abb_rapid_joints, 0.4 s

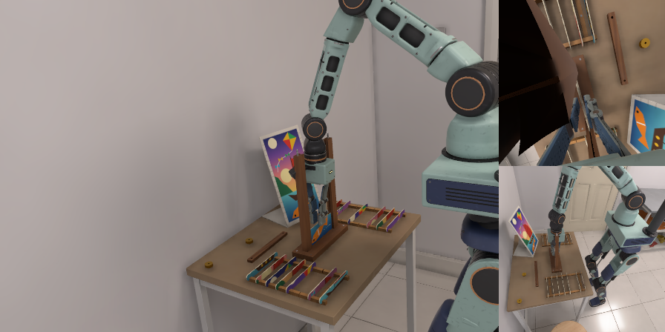R joints 11 48 15 117 -39 18 -54, 459 14 89, 4 0 -100, 100 1 4, 14. Torso joints 419. Base. Camera -227 1105 703, 61 -72 -32, -78 -61 -12
MoveAbsJ [11.2,48.1,15.2,116.8,-39.3,17.7,-53.9], vmax, fine, tool0;
g_MoveTo 14.0;
Set_torso [419.2];
Set_base [0.0,0.0,0.0];

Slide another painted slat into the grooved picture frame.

MoveAbsJ [21.5,35.5,27.2,118.7,-31.5,30.5,-62.0], vmax, fine, tool0;
